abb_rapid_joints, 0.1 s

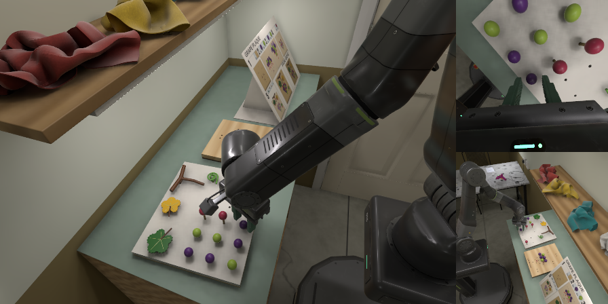R joints -22 35 102 0 42 -42, 468 98 48, 0 0 -100, 90 -43 0, 36. Torso joints 472. Base. Camera 356 394 583, 31 -66 -69, -93 -37 -6
MoveAbsJ [-22.4,35.3,102.5,-0.2,42.1,-41.9], vmax, fine, tool0;
g_MoveTo 36.3;
Set_torso [471.7];
Set_base [0.0,0.0,0.0];

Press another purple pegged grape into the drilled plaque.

MoveAbsJ [-22.4,35.8,102.7,-0.2,41.3,-42.0], vmax, fine, tool0;
Set_base [-0.1,-0.1,0.0];
